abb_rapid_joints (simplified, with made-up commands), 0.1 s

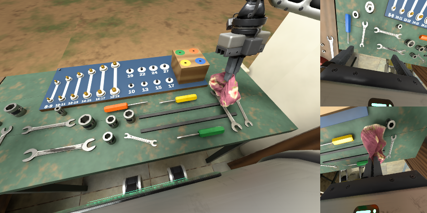R joints 98 65 -90 110 -72 107 -133, 352 -292 132, -27 0 -96, 1 -100 -1, 3. L joints 113 85 -86 111 103 -115 29, 328 406 216, 0 0 -100, 0 -100 0, 110. Torso joints 326. Base. Head -12 55. Camera 110 -15 388, 56 -12 -82, -21 -98 0
T_ROB_R: MoveAbsJ [98.4,64.6,-90.0,109.7,-72.1,106.7,-133.0], v10, fine, tool0;
T_ROB_R: g_MoveTo 3.3;
T_ROB_L: MoveAbsJ [113.3,84.9,-85.6,111.4,102.8,-114.8,29.4], v10, fine, tool0;
T_ROB_L: g_MoveTo 110.0;
Set_torso [326.2];
Set_base [0.0,0.0,0.0];
Set_head [-12.0,55.1];

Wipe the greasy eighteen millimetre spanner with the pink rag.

T_ROB_R: MoveAbsJ [100.3,59.6,-89.2,115.4,-71.2,102.2,-127.5], v300, fine, tool0;
T_ROB_R: g_MoveTo 5.7;
